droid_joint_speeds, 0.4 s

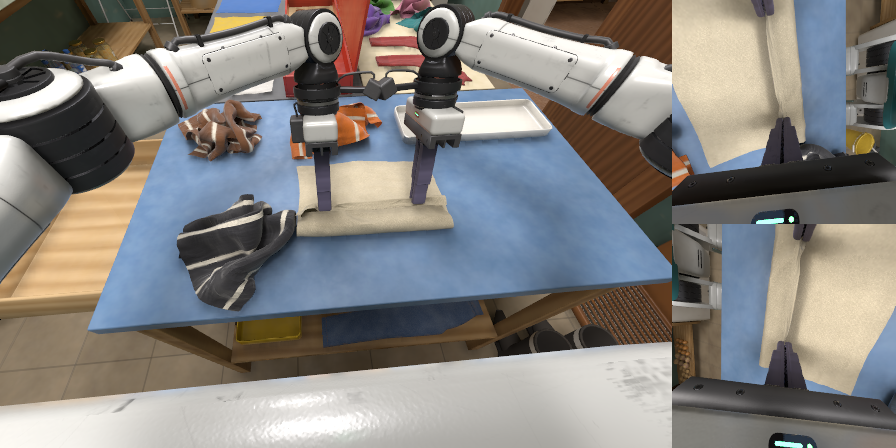R joints 83 31 -85 75 98 -104 -46, 469 -193 841, -34 0 -94, 94 1 -34, 2. L joints 86 -1 -90 51 103 -99 -36, 467 -13 841, -34 0 -94, -94 0 34, 2. Torso joints 295. Base. Head -5 56. Camera 141 -6 1251, 56 -5 -83, -9 -100 0

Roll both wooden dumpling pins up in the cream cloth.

[-0.01, -0.02, 0.00, -0.05, -0.01, 0.01, -0.03, 1.00, -0.01, -0.03, 0.00, -0.07, -0.01, 0.00, -0.04, 1.00, 0.000, 0.000, 0.000, 0.000, 0.00, 0.00]
